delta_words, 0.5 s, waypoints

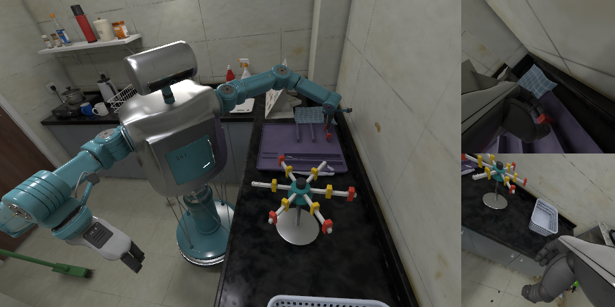R -310 454 235, -21 97 15, 86 26 -44, 52, tips 15 14 124, 21 80 125, 4 80 125. L 456 711 1047, 0 100 -2, -21 -1 -98, 22, tips 15 -28 124, 24 -65 125, 6 -65 125. Base. Camera 766, -9 62 78, 99 14 0

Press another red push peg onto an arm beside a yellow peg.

R right 0 open 1t500500500i500500500m500500500 L down 3 near 1 close 9t500495500i500504500m500504500 B500500500
